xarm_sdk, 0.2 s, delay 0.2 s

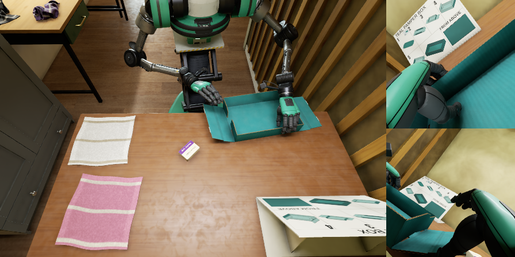R 484 -15 84, 76 37 -53, 48 23 85, 96, tips 15 -16 122, 21 106 124, 4 106 125, -13 107 122, -28 104 102. L 630 270 26, 41 -7 -91, -90 12 -41, 42, tips 16 -23 123, 20 -82 125, 4 -79 125, -12 -75 122, -27 -88 109. Base. Camera 1051 -212 774, -54 9 -84, 17 99 0
right.set_servo_cartesian([484.4, -14.8, 84.5, 122.1, -0.5, 115.9])
right.set_gripper_position(850)
right.move_thumb(14.6, -16.0, 121.6)
right.move_index(21.1, 105.7, 124.2)
right.move_middle(4.1, 106.0, 125.1)
right.move_ring(-12.5, 106.7, 121.6)
right.move_little(-28.1, 104.4, 102.2)
left.set_servo_cartesian([630.0, 270.3, 25.9, -155.7, -0.8, -97.7])
left.set_gripper_position(374)
left.move_thumb(15.8, -23.0, 122.9)
left.move_index(20.5, -81.9, 124.9)
left.move_middle(4.2, -78.7, 124.8)
left.move_ring(-12.2, -75.1, 121.7)
left.move_little(-26.9, -88.5, 109.3)
base.move(0.0, 0.0, 0.0)

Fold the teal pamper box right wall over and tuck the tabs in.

right.set_servo_cartesian([487.1, -5.4, 103.0, 122.2, -0.4, 115.9])
right.set_gripper_position(796)
right.move_thumb(14.5, -7.2, 124.4)
right.move_index(21.1, 105.6, 124.3)
right.move_middle(3.8, 105.7, 125.9)
right.move_ring(-12.6, 106.7, 121.6)
right.move_little(-28.2, 104.3, 102.2)
left.set_servo_cartesian([629.4, 270.8, 13.7, -156.0, -0.8, -97.6])
left.set_gripper_position(438)
left.move_thumb(15.5, -14.7, 124.2)
left.move_index(20.6, -80.0, 124.9)
left.move_middle(4.2, -78.8, 124.7)
left.move_ring(-12.2, -74.4, 121.6)
left.move_little(-27.6, -90.0, 108.8)
base.move(-0.1, 0.1, 0.0)
